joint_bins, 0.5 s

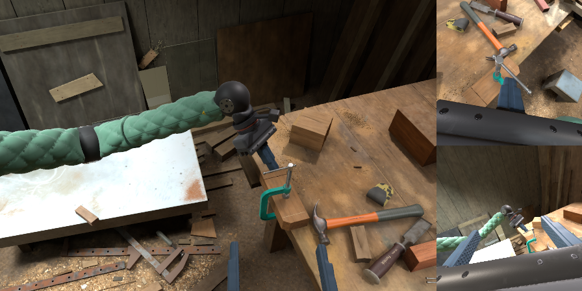R joints 40 42 -12 123 -79 55 -16, 691 -174 1175, 33 94 -7, 94 -33 -4, 110. L joints 41 31 -24 100 -115 84 -22, 874 184 873, 36 -57 -74, -85 -53 0, 0. Torso joints 571. Camera 531 -392 1688, 21 63 -75, 95 -32 0

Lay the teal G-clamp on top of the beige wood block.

128 128 128 128 128 128 128 255 123 132 134 116 158 132 80 63 129
